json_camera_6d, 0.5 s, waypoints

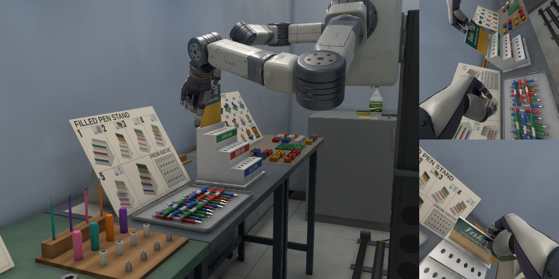R 2 -174 1474, -5 98 21, -93 -12 35, 0, tips 15 40 125, 23 55 126, 6 54 125, -10 43 56, -22 42 51. L -34 -51 1156, -16 97 16, 9 18 -98, 7, tips 15 -31 124, 15 -62 126, 6 -44 75, -10 -40 66, -22 -39 59. Base. Camera 1221, -1 -99 -17
{"right": {"position": [0.002, -0.174, 1.474], "rotation": [-0.364, 0.181, -0.914, -0.930, -0.118, 0.347], "gripper": 0.000, "thumb": [0.015, 0.040, 0.125], "index": [0.023, 0.055, 0.126], "middle": [0.006, 0.054, 0.125], "ring": [-0.010, 0.043, 0.056], "little": [-0.022, 0.042, 0.051]}, "left": {"position": [-0.034, -0.051, 1.156], "rotation": [0.983, 0.142, 0.119, 0.093, 0.175, -0.980], "gripper": 0.007, "thumb": [0.015, -0.031, 0.124], "index": [0.015, -0.062, 0.126], "middle": [0.006, -0.044, 0.075], "ring": [-0.010, -0.040, 0.066], "little": [-0.022, -0.039, 0.059]}, "base": [0.000, 0.000, 0.000]}

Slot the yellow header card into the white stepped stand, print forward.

{"right": {"position": [0.005, -0.163, 1.480], "rotation": [-0.363, 0.135, -0.922, -0.930, -0.119, 0.348], "gripper": 0.000, "thumb": [0.015, 0.051, 0.121], "index": [0.022, 0.049, 0.124], "middle": [0.006, 0.048, 0.123], "ring": [-0.010, 0.043, 0.055], "little": [-0.022, 0.042, 0.051]}, "left": {"position": [-0.034, -0.051, 1.156], "rotation": [0.983, 0.142, 0.119, 0.094, 0.175, -0.980], "gripper": 0.007, "thumb": [0.015, -0.031, 0.124], "index": [0.015, -0.062, 0.126], "middle": [0.006, -0.044, 0.075], "ring": [-0.010, -0.040, 0.066], "little": [-0.021, -0.039, 0.058]}, "base": [0.000, 0.000, 0.000]}
